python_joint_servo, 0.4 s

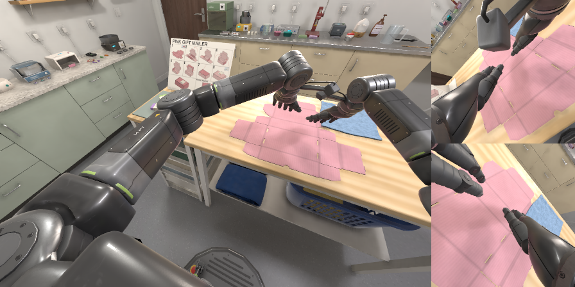R joints 84 19 -66 51 64 -81 17, 654 -161 924, -29 -6 -96, 93 20 -30, 29, tips 56 104 74, 27 143 97, 4 153 101, -18 145 98, -40 123 85. L joints 89 8 -72 67 60 -87 46, 600 -3 978, -20 4 -98, -97 13 20, 29, tips 56 -104 74, 27 -143 97, 5 -153 102, -18 -145 97, -40 -123 85. Torso joints 264. Base. Head 24 44. Camera 101 33 1352, 61 29 -74, 41 -91 -3
right.servo_j([1.469, 0.328, -1.152, 0.893, 1.119, -1.413, 0.292])
right.gripper.move(0.029)
right.move_thumb(0.056, 0.104, 0.074)
right.move_index(0.027, 0.143, 0.097)
right.move_middle(0.004, 0.153, 0.101)
right.move_ring(-0.018, 0.145, 0.098)
right.move_little(-0.040, 0.123, 0.085)
left.servo_j([1.560, 0.148, -1.261, 1.163, 1.042, -1.513, 0.811])
left.gripper.move(0.029)
left.move_thumb(0.056, -0.104, 0.074)
left.move_index(0.027, -0.143, 0.097)
left.move_middle(0.005, -0.153, 0.102)
left.move_ring(-0.018, -0.145, 0.097)
left.move_little(-0.040, -0.123, 0.085)
torso.move(0.264)
base.move(0.000, 0.000, 0.000)
head.move(0.420, 0.769)

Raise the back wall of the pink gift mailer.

right.servo_j([1.468, 0.329, -1.152, 0.894, 1.119, -1.413, 0.292])
right.move_thumb(0.055, 0.104, 0.074)
right.move_index(0.027, 0.143, 0.096)
right.move_middle(0.005, 0.153, 0.101)
left.servo_j([1.529, 0.035, -1.239, 0.695, 1.109, -1.372, 0.421])
left.move_thumb(0.056, -0.104, 0.075)
left.move_index(0.026, -0.143, 0.096)
